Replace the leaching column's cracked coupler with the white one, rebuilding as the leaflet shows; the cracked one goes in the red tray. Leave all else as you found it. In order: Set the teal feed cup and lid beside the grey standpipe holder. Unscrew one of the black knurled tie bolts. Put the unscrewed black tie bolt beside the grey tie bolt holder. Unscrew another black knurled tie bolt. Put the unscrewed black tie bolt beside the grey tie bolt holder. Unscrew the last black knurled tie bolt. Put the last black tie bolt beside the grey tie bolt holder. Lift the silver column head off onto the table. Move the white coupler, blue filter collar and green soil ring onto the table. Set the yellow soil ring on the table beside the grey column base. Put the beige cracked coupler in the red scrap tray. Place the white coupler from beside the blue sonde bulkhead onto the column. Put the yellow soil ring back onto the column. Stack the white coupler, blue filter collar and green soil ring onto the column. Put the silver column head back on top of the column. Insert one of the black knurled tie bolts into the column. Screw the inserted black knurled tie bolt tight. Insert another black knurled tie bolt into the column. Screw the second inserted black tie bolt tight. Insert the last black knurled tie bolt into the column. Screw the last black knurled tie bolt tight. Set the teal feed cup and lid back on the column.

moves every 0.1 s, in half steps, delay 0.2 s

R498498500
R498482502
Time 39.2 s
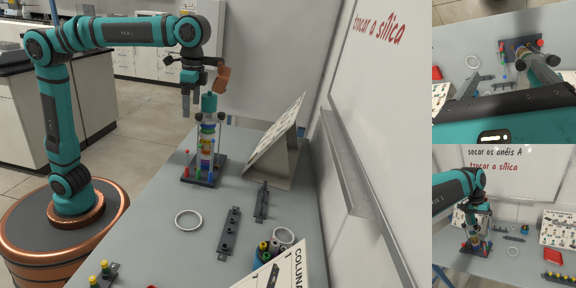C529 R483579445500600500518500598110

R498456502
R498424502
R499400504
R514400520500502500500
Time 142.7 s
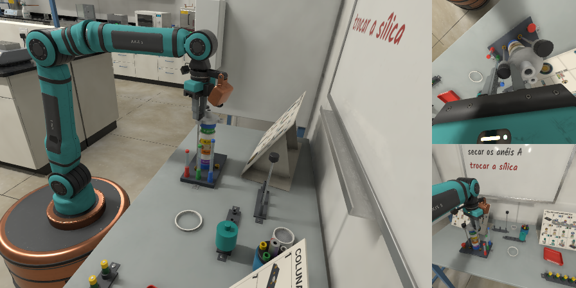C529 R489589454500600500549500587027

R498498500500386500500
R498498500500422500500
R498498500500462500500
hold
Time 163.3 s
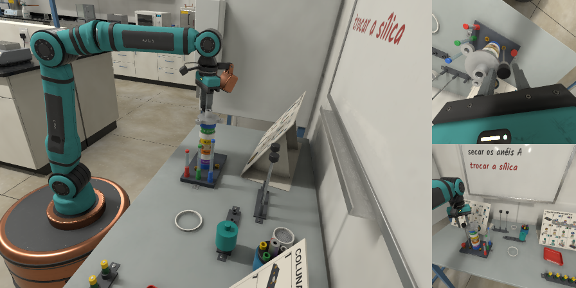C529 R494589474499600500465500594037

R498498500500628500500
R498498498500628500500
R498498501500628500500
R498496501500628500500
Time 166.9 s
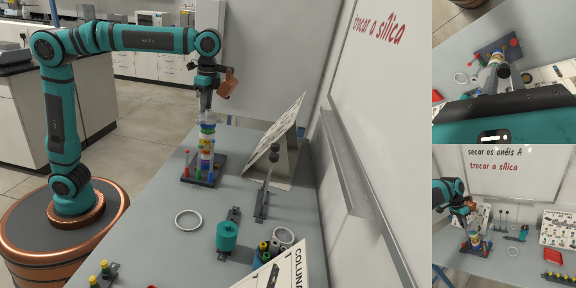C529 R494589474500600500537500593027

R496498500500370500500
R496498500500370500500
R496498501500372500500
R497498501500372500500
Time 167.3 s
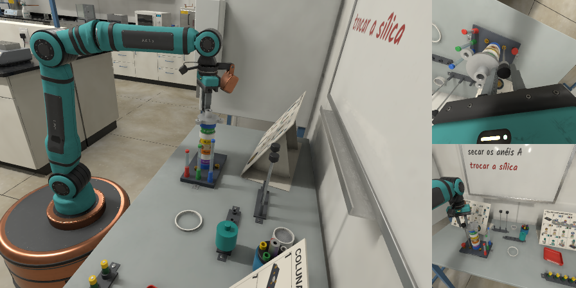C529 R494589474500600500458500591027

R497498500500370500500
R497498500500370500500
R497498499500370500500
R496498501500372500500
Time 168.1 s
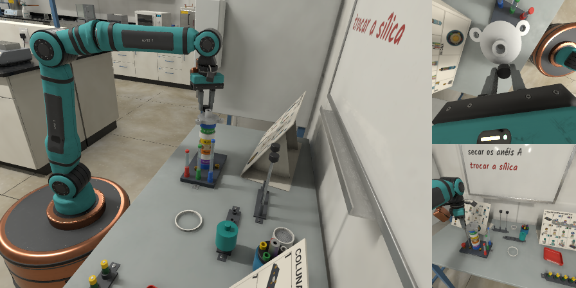C529 R494589474500600500411500455027

R497498500500416500500
R497498499500458500500
hold
hold
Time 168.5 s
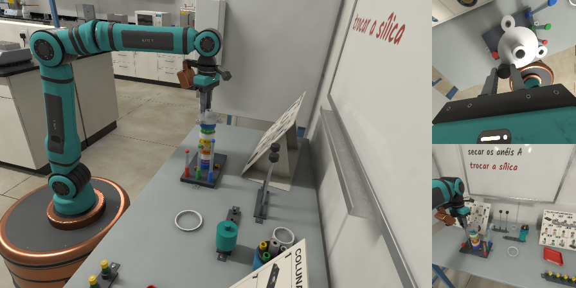C529 R494589474500600500457500410027

hold
R498498501500502500510
R498498501500510500500
R498498501500546500500
R497498499500588500500
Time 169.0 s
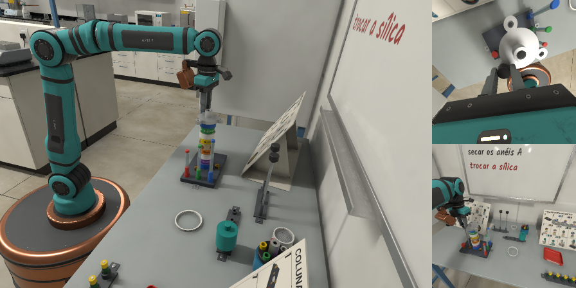C529 R494589474500600500459500409028

R497498499500618500500
R497498500500628500500
R497498500500630500500
R497498501501630498500
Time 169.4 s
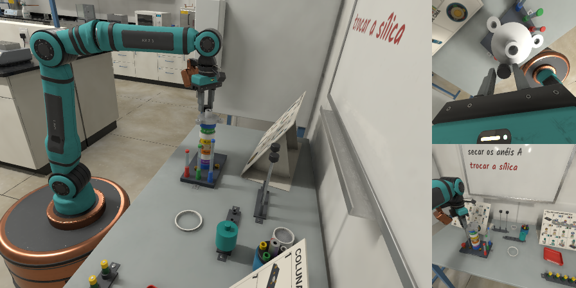C529 R494589474500600500424500435037

R498498499501630498500
R498498500500630498500
R498498500500628500500
R498498501500628500500
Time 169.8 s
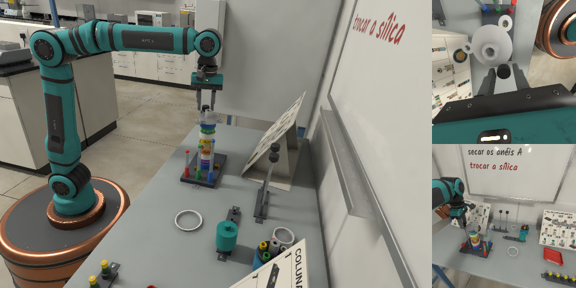C529 R494589474500600500401500510037

R498496501500628500500
R497496500500630500500
R497496500500630500500
R497498501500630500500
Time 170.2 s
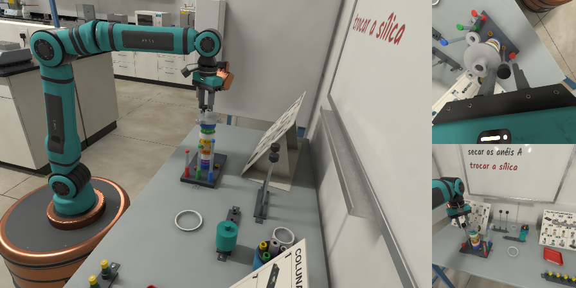C529 R494589474500600500438500579037

R498498499501630498500
R498498500500628498500
R498498500500628500500
R498498501500628500500
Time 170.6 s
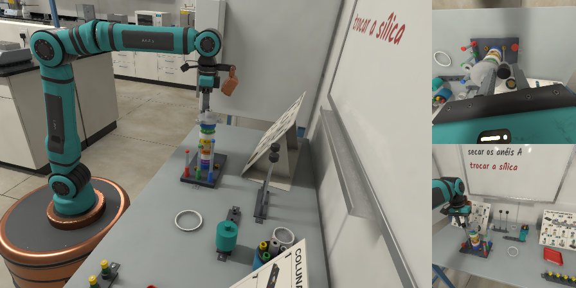C529 R494589474500600500515500599037

R498498501498630501500
R497498500499630501500
R497498500500630500500
R498498499500630500500
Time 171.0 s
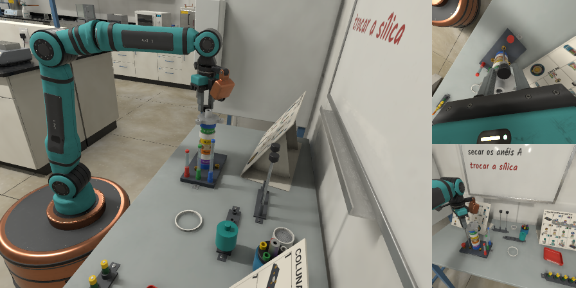C529 R494589474500600500582500558037

R498496500500628500500
R498496500500628500500
R498498500500628500500
R498498501500630500500
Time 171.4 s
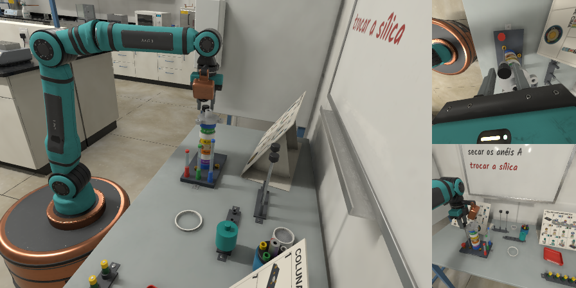C529 R494589474500600500598500481037

R498498501500630500500
R497498500500622500500
R497498501502584501500
R498498499502542501500
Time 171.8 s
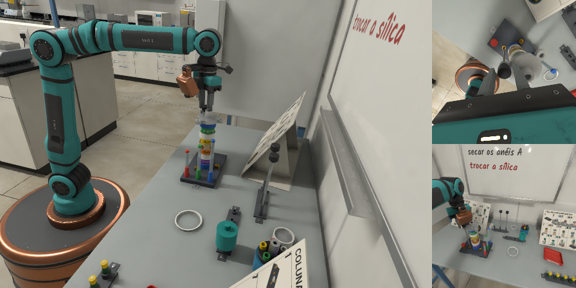C529 R494589474500600500554500416037

hold
hold
hold
R498496500500498500482
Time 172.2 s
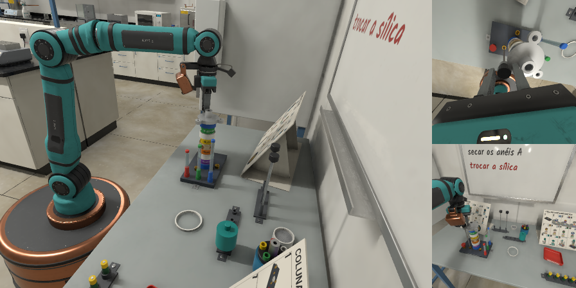C529 R494589474500600500519500402037

R498498500500490500500
R498498500500452500500
R498498502500412500500
R498498501498382499500
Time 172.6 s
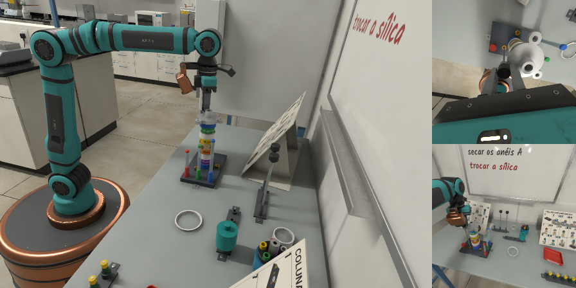C529 R494589474500600500523500403026

R497498501498372499500
R497498500500370500490
R497498500500370500500
R498498501500370500500
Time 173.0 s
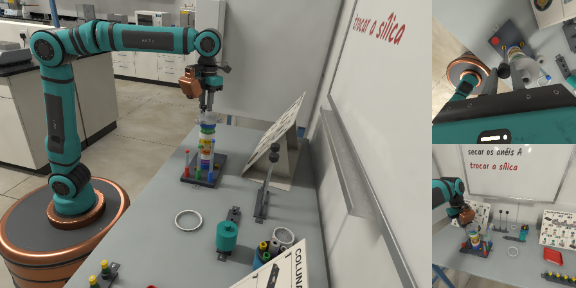C529 R494589474500600500581500441026

R498498501499370498500
R498498500500372498500
R498498502500372500500
R498498501500370500500
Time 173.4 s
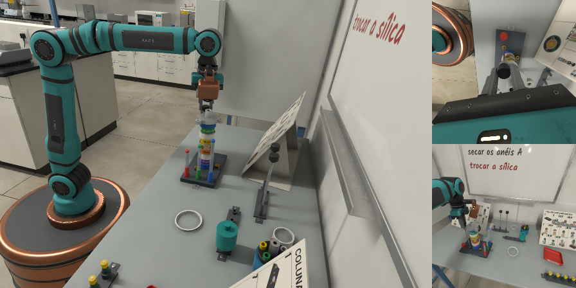C529 R494589474500600500598500518026

R497498501500370500500
R497498500501370498500
R496498501502372499500
R496498502500370500500
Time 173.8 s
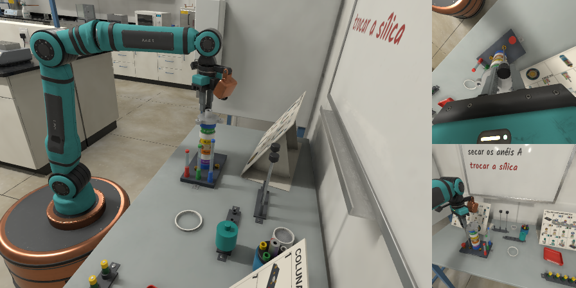C529 R494589474500600500555500583026

R496498501500370500500
R496498500500370500500
R496498501500372500500
R497498501500372500500
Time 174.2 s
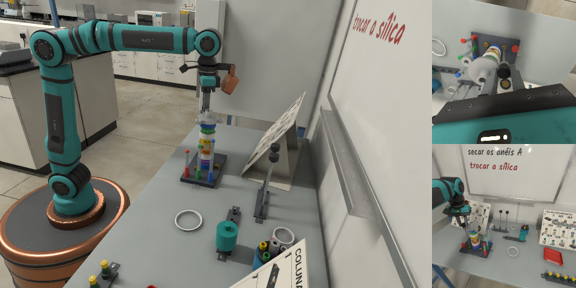C529 R494589474500600500478500597026

R497498501500370500500
R497498500500370500500
R497498500500370500500
R497498499500372500500
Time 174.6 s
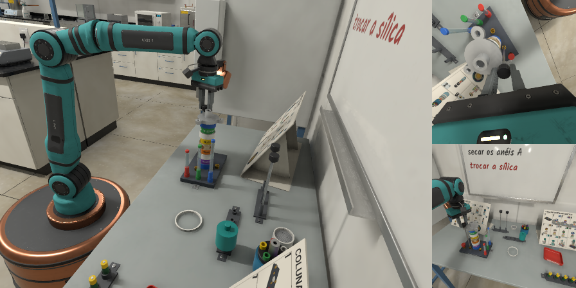C529 R494589474500600500414500551026

R496498501500370500500
R496498500500370500500
R498498502500370500500
R497498501500372500500
